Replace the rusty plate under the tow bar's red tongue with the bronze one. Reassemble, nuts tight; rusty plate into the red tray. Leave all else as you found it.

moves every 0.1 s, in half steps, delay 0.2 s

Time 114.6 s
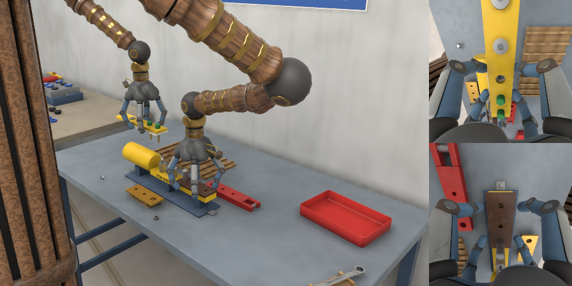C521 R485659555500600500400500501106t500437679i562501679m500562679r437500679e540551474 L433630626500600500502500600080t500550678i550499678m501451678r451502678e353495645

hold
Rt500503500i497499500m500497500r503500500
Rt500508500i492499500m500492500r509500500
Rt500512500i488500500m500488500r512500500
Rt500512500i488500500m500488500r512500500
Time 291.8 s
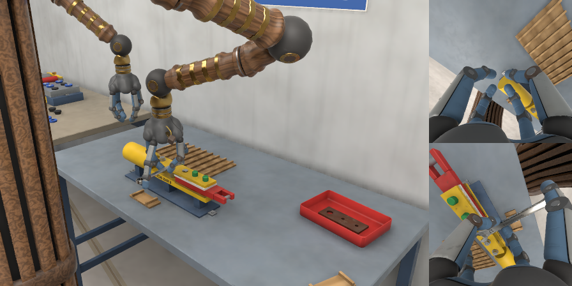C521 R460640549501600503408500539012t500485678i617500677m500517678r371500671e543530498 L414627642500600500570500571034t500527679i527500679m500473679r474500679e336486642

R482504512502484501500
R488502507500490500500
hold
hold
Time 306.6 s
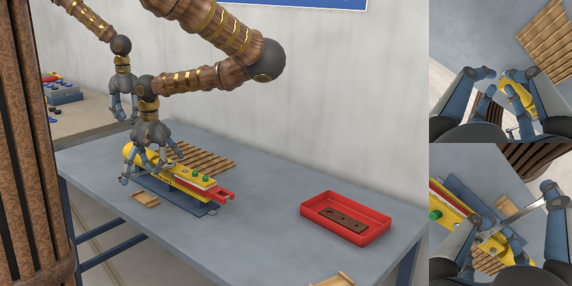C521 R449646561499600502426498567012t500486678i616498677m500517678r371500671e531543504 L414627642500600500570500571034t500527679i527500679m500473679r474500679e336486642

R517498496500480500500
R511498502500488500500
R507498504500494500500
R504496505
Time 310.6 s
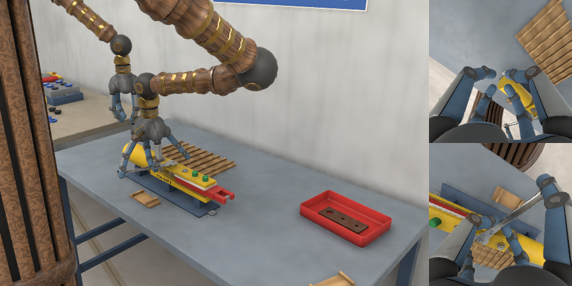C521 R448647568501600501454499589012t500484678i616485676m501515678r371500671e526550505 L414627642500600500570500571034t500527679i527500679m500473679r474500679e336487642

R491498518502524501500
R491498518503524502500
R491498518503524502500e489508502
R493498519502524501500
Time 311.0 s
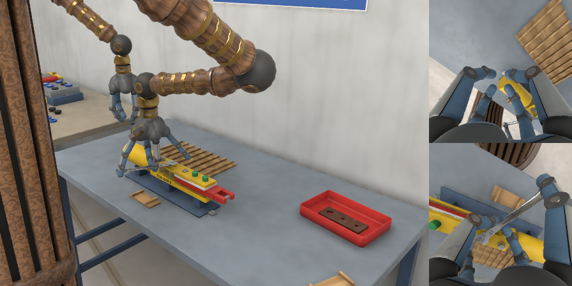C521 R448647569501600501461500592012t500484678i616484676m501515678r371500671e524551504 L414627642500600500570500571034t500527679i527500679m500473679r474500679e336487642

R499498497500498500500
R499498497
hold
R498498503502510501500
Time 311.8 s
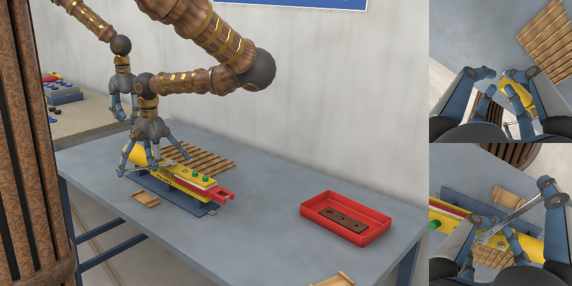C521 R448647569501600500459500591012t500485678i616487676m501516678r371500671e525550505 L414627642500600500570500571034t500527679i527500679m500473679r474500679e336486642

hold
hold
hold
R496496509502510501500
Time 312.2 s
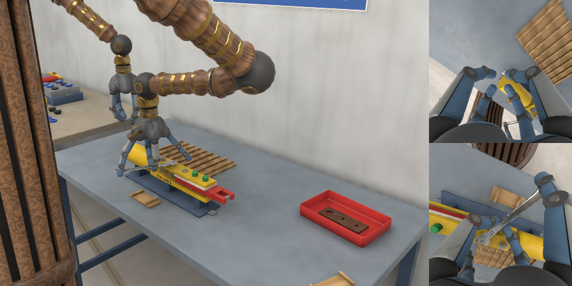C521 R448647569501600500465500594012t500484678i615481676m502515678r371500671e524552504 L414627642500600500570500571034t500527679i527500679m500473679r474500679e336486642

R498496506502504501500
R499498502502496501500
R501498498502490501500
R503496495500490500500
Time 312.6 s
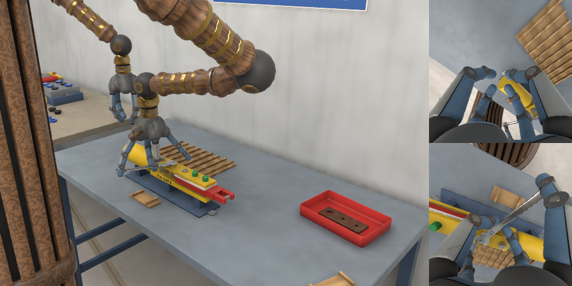C521 R448647569501600500461500592012t500484678i615485676m501515678r371500671e525551504 L414627642500600500570500571034t500527679i527500679m500473679r474500679e336486642

R503496495500494500500
R502498497500498500500
hold
hold
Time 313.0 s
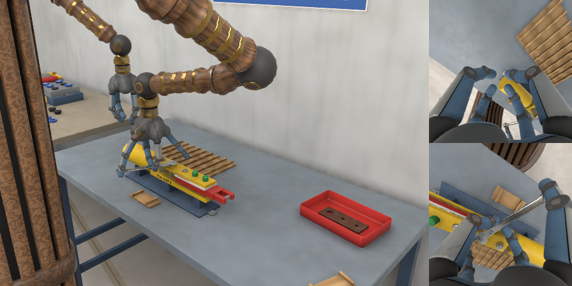C521 R448647569501600500451500587012t500484678i616495677m500516678r371500671e526549505 L414627643500600500570500571034t500527679i527500679m500473679r474500679e336486642

R504498498
hold
R503498495500498500500
R505498492500494500500
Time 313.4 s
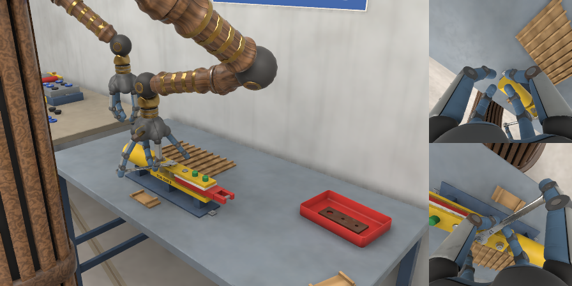C521 R448646569500600500452500588012t500485678i616495677m500516678r371500671e526549505 L414627643500600500570500571034t500527679i527500679m500473679r474500679e336486642

R505498492500492500500
R504498491501492498500
R500498488t499521487m502468478
R494498487500500500500
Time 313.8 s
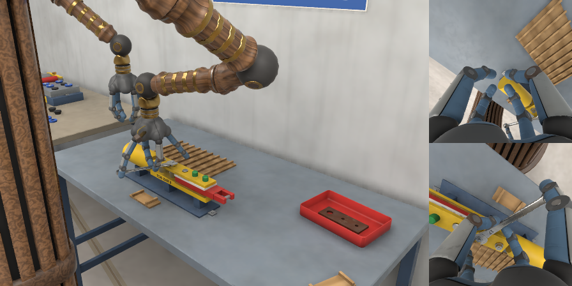C521 R448646568500600501447500585012t500485678i616497677m500516678r371500671e527549504 L414627643500600500570500571034t500527679i527500679m500473679r474500679e336486642

R486498481
R481496478
R482490479t499520487m503467477
R486484481
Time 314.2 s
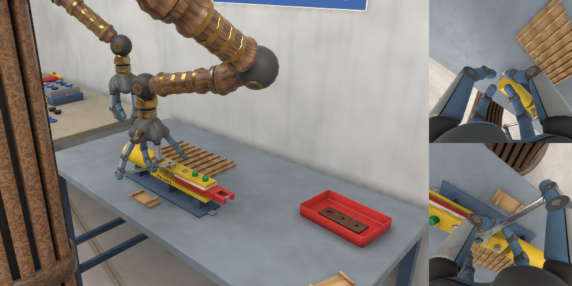C521 R446646565500600501446499584012t500486678i615497677m499517679r371500671e526549504 L414627643500600500570500571034t500527679i527500679m500473679r474500679e336486642

R491482487500498500500
R494482494500492500500
R495488497500476500500e506476520
R498494499501460503500t499520487m504467476
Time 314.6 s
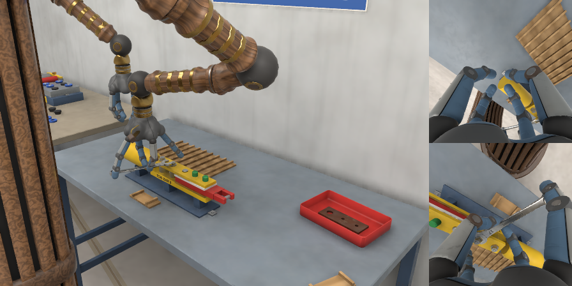C521 R444643563501600501443499582012t500485678i615498677m499517679r371500671e527549505 L414627642500600500570500571034t500527679i527500679m500473679r474500679e336486642

R500496504501450503500
R500496507502448501500
R500496507502456501500
R500496504499470502500t499520487m505467476
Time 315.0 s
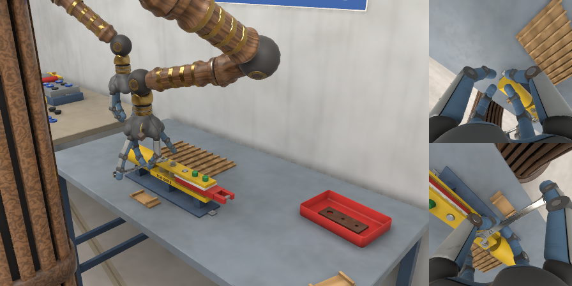C521 R443642564499600502418498557012t500485678i615498677m499517678r371500671e528542510 L414627643500600500570500571034t500527679i527500679m500473679r474500679e336486642

R500496500500486500500t499520487
Rt499520487
Rt499520487
Rt498520487
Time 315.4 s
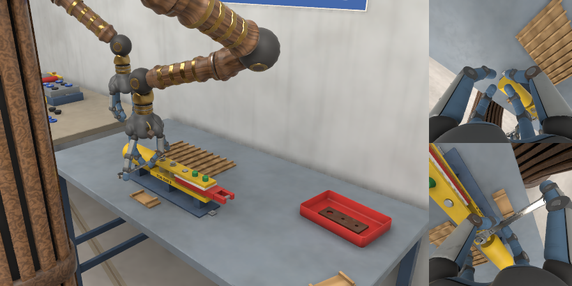C521 R443642565499600502411498545012t500485678i615498677m500517678r371500671e528539512 L414627643500600500570500571034t500527679i527500679m500473679r474500679e336486642

Rt498520487
Rt498520487m505467476
Rt498520487
Rt498520487
Rt498520487m506467476
R499502497t498520487e498496506
R498506496500498500500t498520488
R499512494t498520488
R497514493t498520488
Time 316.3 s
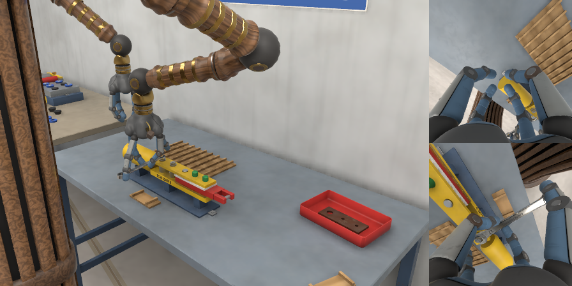C521 R443643565499600502411498545012t500485678i615498677m500517678r371500671e528539513 L414627643500600500570500571034t500527679i527500679m500473679r474500679e336486642

R496512495t498520487
R499508497501500498500t498520487
R501502503t498520487
R499498509t498520487
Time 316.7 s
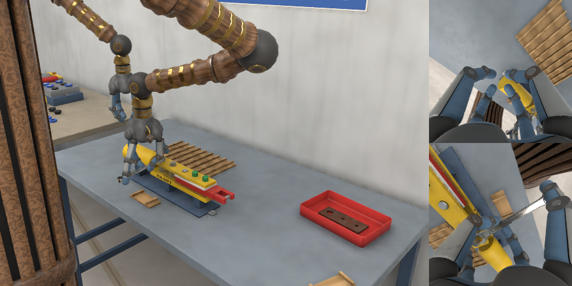C521 R442646565499600501411498545012t500485678i615498677m500516678r371500671e527540512 L414627643500600500570500571034t500527679i527500679m500473679r474500679e336486642

R499498509t498520487m506467476
R500500507t498520487
R508500503500496500500t498520487
R516500498500490500500t498520487
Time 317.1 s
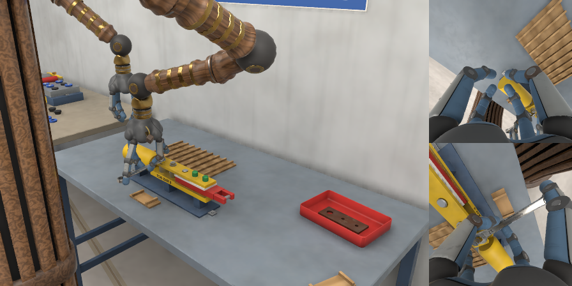C521 R442646567499600502411499545012t500485678i615498677m500516678r371500671e526541514 L414627643500600500570500571034t500527679i527500679m500473679r474500679e336486642

R522498495500480500500t498520487m507467475
R526498493500470500500t497520488m506467476
R528498494500466500500t498520488e515468507
R527498496500468500500t497520488
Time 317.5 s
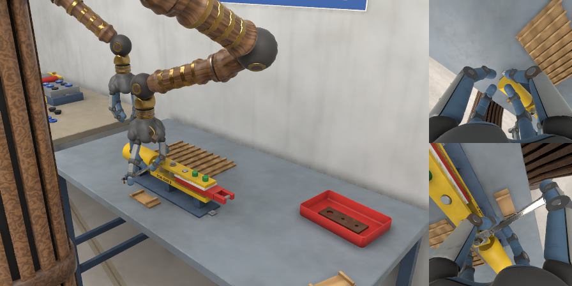C521 R445647567499600501407499537012t500485678i616497677m501517678r371500671e527539513 L414627643500600500570500571034t500527679i527500679m500473679r474500679e336486642

R522498500500474500500t497520487
R515498503500480500500t497520487
R509498504500488500500t497520487
R503498507t497520488
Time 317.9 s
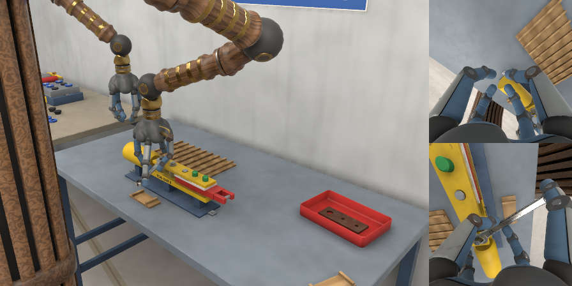C521 R450647566499600501401498513012t500485678i616497677m501517678r371500671e531533514 L414627642500600500570500571034t500527679i527500679m500473679r474500679e336487642

R500496507501498498500t497520488
R500496504t497520487
R501498503t498520487
R501498503t498520487
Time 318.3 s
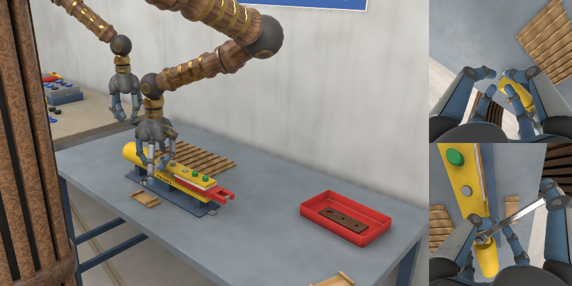C521 R451646568499600501400499507012t500485679i616497677m501516678r371500671e530531516 L414627643500600500570500571034t500527679i527500679m500473679r474500679e336486642

R500498500t498520487
Rt498520487
Rt498520487
Rt498520487
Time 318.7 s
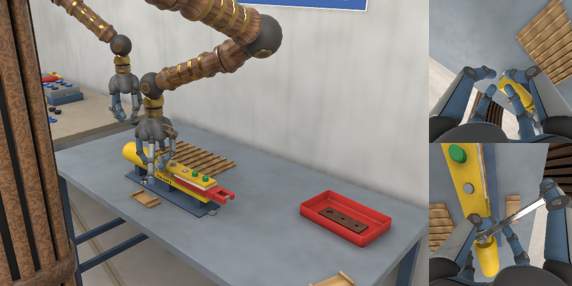C521 R451647569499600501400499507012t500485678i616497677m501517678r371500671e530531516 L414627643500600500570500571034t500527679i527500679m500473679r474500679e336486642

R499498497500504500500t498520487
R491498499500518500500t498520487
R482498503500532500500t498519487
R474498507500544500500t498519488e480528501
R470498509500552500500t498519488e476532504
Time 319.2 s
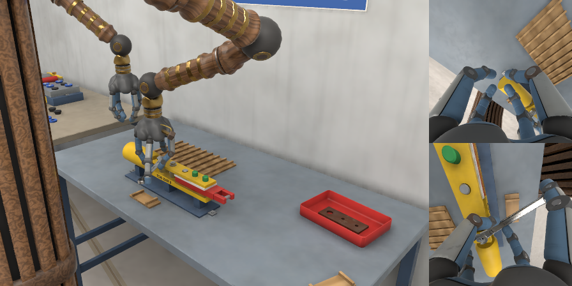C521 R450647569499600501401499516012t500485678i616496677m501517678r371500671e529533515 L414627643500600500570500571034t500527679i527500679m500473679r474500679e336486642

R470500514500556500500t497520488e473536502
R470498517500556500500t497520488e471538500
R474498519500554500500t497520488e471536500
R476500523503554499500t497520487m505466475e470534502
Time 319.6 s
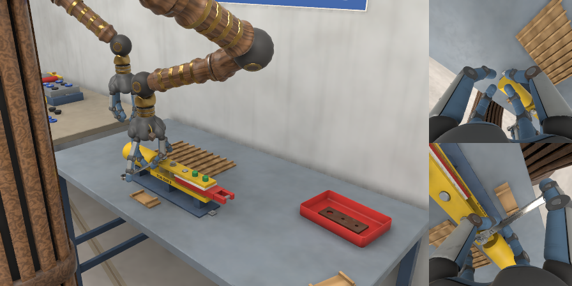C521 R443646573499600501418499557012t500485678i616495677m501516678r371500671e523541515 L414627643500600500570500571034t500527679i527500679m500473679r474500679e336486642

R477498525503556499500t497520487e469532504
R480498527502556501500t497520487e466532504
R484498528502552501500t498520487e470528502
R488498526502546501500t498520487e475522503
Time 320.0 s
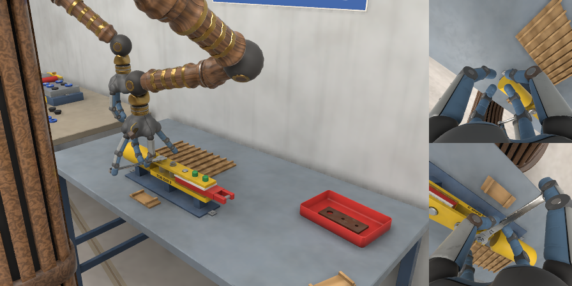C521 R439647577500600501442499582012t500484678i616493676m502516678r371500671e519547516 L414627642500600500570500571034t500527679i527500679m500473679r474500679e336486642

R492498523502540501500t498521487m505467476
R492498523502538501500t498520487
R496498521502534501500t498521487
R497498519503530499500t498521487
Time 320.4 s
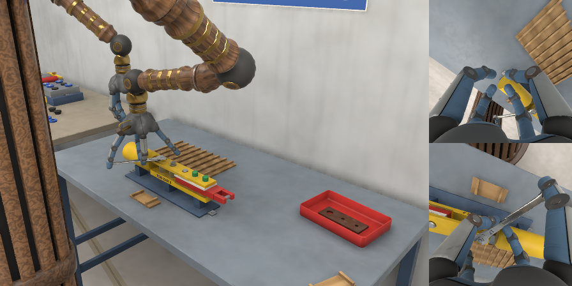C521 R436647582501600501470500595012t500484679i616491676m502516678r371500671e514552516 L414627642500600500570500571034t500527679i527500679m500473679r474500679e336486642

R497498515503522499500t497521487
R498498511502516501500t498521487m504468476
R499498509502512501500t498521487
R499498509502512501500t498521487
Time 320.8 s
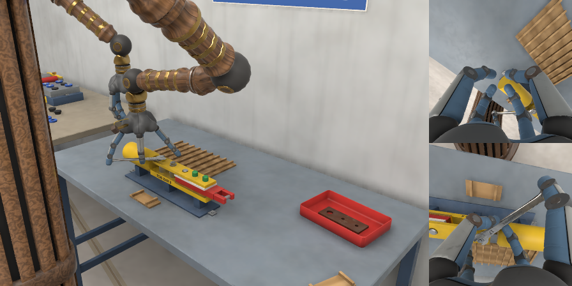C521 R436647585501600501486500599012t500484679i616489676m502515678r371500671e510555516 L414627642500600500570500571034t500527679i527500679m500473679r474500679e336486642

R501498510502512501500t498521487
R501498510502512501500t498521487
R501498510503512499500t498521487
R501498510503512499500t498521487
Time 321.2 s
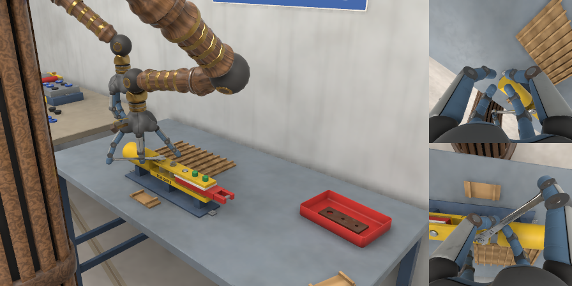C521 R436647586501600500490500599012t500484679i616489676m502515678r371500671e510555516 L414627642500600500570500571034t500527679i527500679m500473679r474500679e336487642

R501496510502512501500t498521487
R501496510502512501500t498521487m504468477
R501498510502512501500t498521487e497498505
R501498510503512499500t498521487
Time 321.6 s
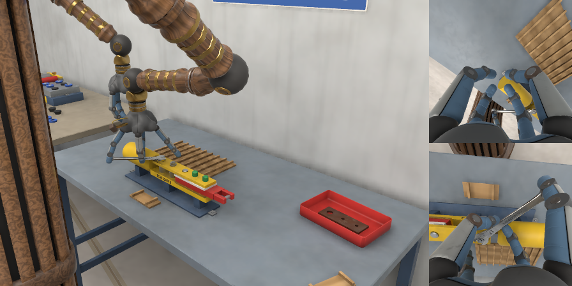C521 R436647586501600500494500600012t500484679i616489676m502515678r371500671e509556516 L414627642500600500570500571034t500527679i527500679m500473679r474500679e336487642

R500498512503516499500t498521487
R501498513502518501500t498521487
R501498513502518501500t498521487
R501496513503516499500t498521487
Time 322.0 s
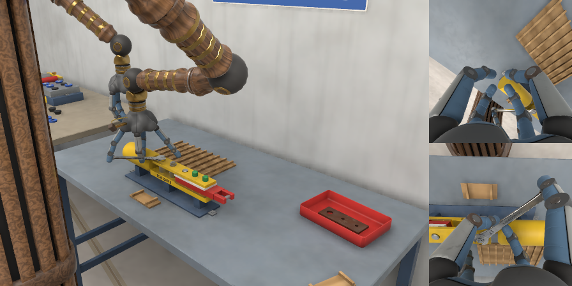C521 R436647588501600500501500600012t500484679i616488676m502515678r371500671e508556516 L414627642500600500570500571034t500527679i527500679m500473679r474500679e336487642

Rt498521487
R502498508t498521486
Rt498521486
Rt498521486
Rt498521487m503469477
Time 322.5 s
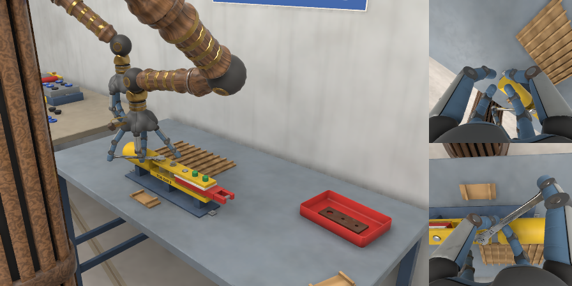C521 R436647588502600500504500600012t500484678i616488676m502515678r371500671e508556516 L414627642500600500570500571034t500527679i527500679m500473679r474500679e336487642

R502496504502502501500t498522487
R503496499502494501500t498522486
R502498497502492501500t498522486
R502498494503492499500t498521486
R502498494503494499500t498521487
Rt498521487
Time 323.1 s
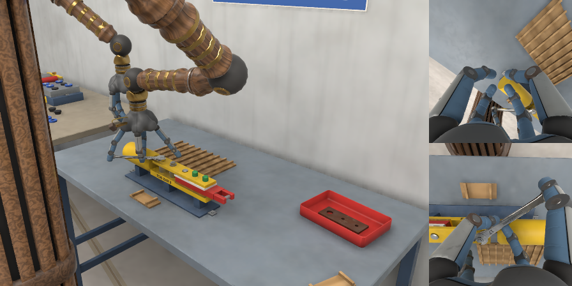C521 R436647588501600500498500600012t500484678i616493677m501515678r371500671e509556516 L414627643500600500570500571034t500527679i527500679m500473679r474500679e336487642

Rt498521487
Rt498521487
Rt498521487m505468477
R502498494500498500500t498521487
R503498492500496500500t498521487
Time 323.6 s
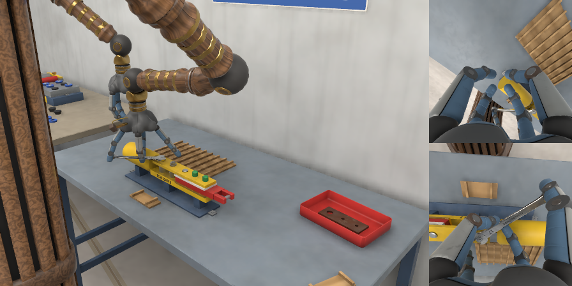C521 R436647588501600501495499600012t500484678i616496677m501516678r371500671e509556516 L414627643500600500570500571034t500527679i527500679m500473679r474500679e336486642

R502498489500494500500t498520487
R500498488500492500500t498520487
R497498491500494500500t498520488
R494498491t498520488e497494508
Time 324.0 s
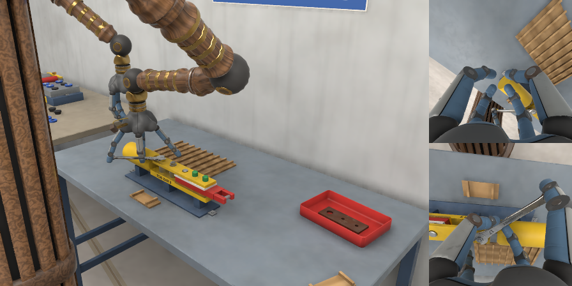C521 R436647586501600501490499599012t500485678i616496677m501516678r371500671e510555515 L414627643500600500570500571034t500527679i527500679m500473679r474500679e336486642

R485498490t498520488
R478496490t498520487
R476494489t498520487m505467476
R478488490t498520487
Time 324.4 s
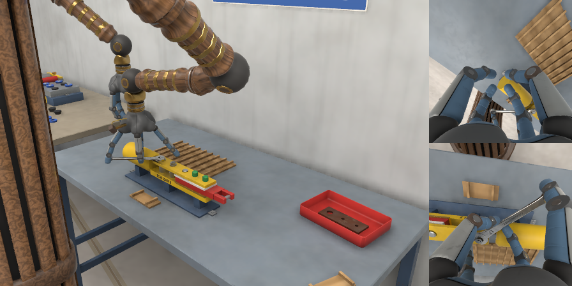C521 R434647586501600501489499599012t500485678i616496677m501517678r371500671e510555516 L414627643500600500570500571034t500527679i527500679m500473679r474500679e336486642

R484482492t498520488
R491480492500498500500t498520487
R498486484499486502500t498520487
R503492473499470502500t498520487
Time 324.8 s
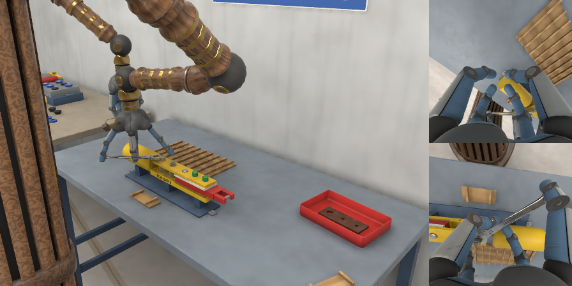C521 R430644584501600501488499599012t500485678i616498677m501516678r371500671e508555518 L414627642500600500570500571034t500527679i527500679m500473679r474500679e336486642

R510494462500456500500t498520487e529476500
R516496453500446500500t498520487e537470498
R522496455500442500500t498520487e539468494
R524496459500446500500t498520487e535468494
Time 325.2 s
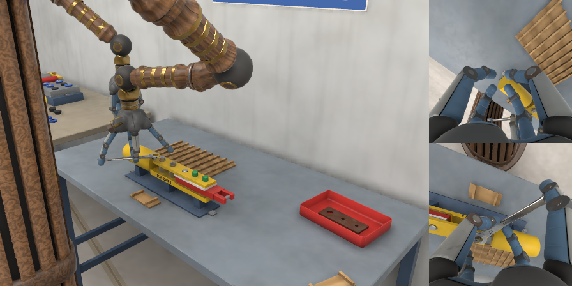C521 R431643578501600502463499593012t500485678i616498677m501516678r371500671e512552517 L414627643500600500570500571034t500527679i527500679m500473679r474500679e336486642

R521496468499460502500t498520487e525474497
R513498480497474501500t498520487
R506498490498486499500t498520487
Rt498520487
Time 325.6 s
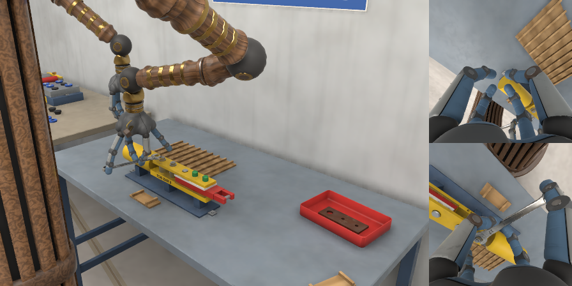C521 R436643570500600501431499572012t500485678i616498677m501516678r371500671e521545515 L414627642500600500570500571034t500527679i527500679m500473679r474500679e336487642

Rt498520487
Rt498520487
R500498496t498520487
Rt498520487
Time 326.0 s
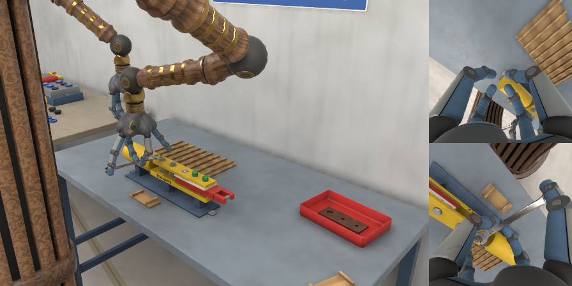C521 R436642570500600501430499571012t500485678i616498677m501516678r371500671e521544515 L414627643500600500570500571034t500527679i527500679m500473679r474500679e336486642

Rt498520487
Rt498520487
Rt498520487m506467476
R498500496t498520487
R498504496500502500500t498520487
R498508496t498520487
R497510493502504501500t498520487
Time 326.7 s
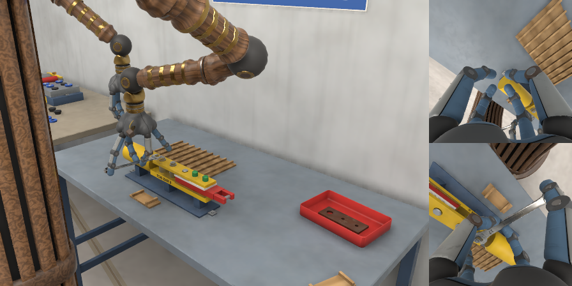C521 R436643570500600501430499571012t500485678i616498677m501516678r371500671e521545515 L414627643500600500570500571034t500527679i527500679m500473679r474500679e336486642

R497510493t498520487
R499506497500502500500t498520487
R501502503t498520487
R503500507t498520487
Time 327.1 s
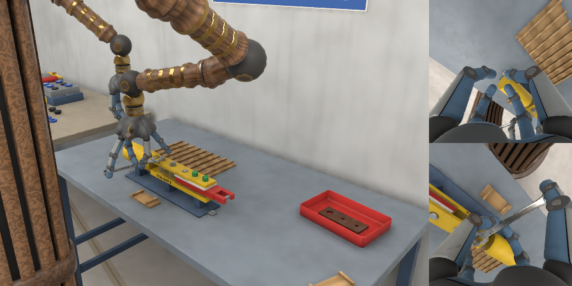C521 R436645570500600502432499573012t500485678i616498677m501516678r371500671e520546514 L414627643500600500570500571034t500527679i527500679m500473679r474500679e336486642

R505500508t498520487
R506498506t497520487
R509498501500496500500t497520487
R515498495500492500500t497520487
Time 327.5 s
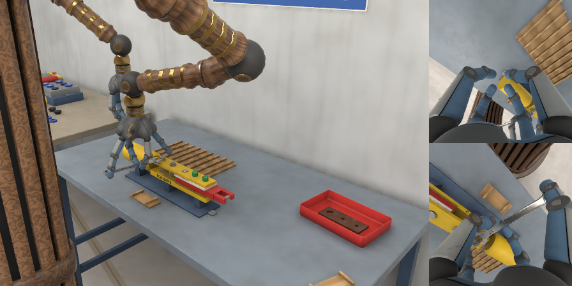C521 R436646571500600501432499573012t500485678i616498677m501516678r371500671e520547515 L414627643500600500570500571034t500527679i527500679m500473679r474500679e336486642

R520498487502480501500t497520487
R524498482503470499500t498520488
R524498482501466498500t497519488e519470503
R524498485498468499500t497519488e517470506
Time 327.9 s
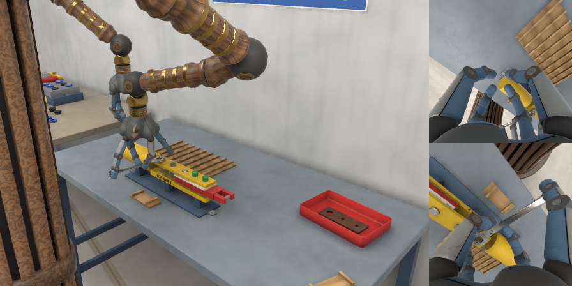C521 R439646571499600501426499567012t500485678i616497677m501517678r371500671e522545514 L414627643500600500570500571034t500527679i527500679m500473679r474500679e336486642

R521498490500474500500t497519488e514478504
R516498494500480500500t497519488
R510498499500488500500t497519488
R507498504500496500500t497519488
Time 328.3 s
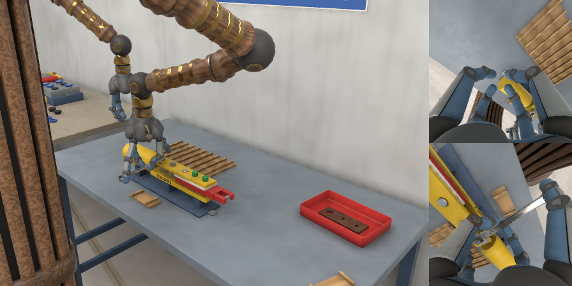C521 R443646568499600502412499547012t500485678i616496677m502517678r371500671e526539514 L414627643500600500570500571034t500527679i527500679m500473679r474500679e336487642

R506498506t497519488
R504498505500500500500t497519488
R502498504t497519488
R502496504t497519488
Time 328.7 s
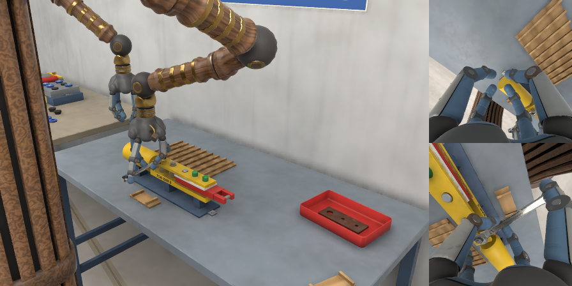C521 R445646569499600502409498541012t500485678i616496677m502517678r371500671e527538515 L414627643500600500570500571034t500527679i527500679m500473679r474500679e336486642

Rt497519488
Rt497519488
Rt497519488
Rt497519488
